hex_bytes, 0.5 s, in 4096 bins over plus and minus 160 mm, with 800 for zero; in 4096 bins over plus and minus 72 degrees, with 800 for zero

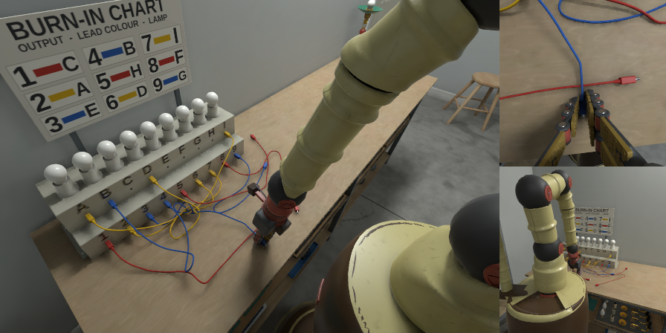R 49 665 384, -14 98 15, 73 -1 68, 12. Base. Camera 688, 2 70 72, 100 -2 0

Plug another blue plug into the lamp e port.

80A7EF7D17FC7907FAFFF800800800
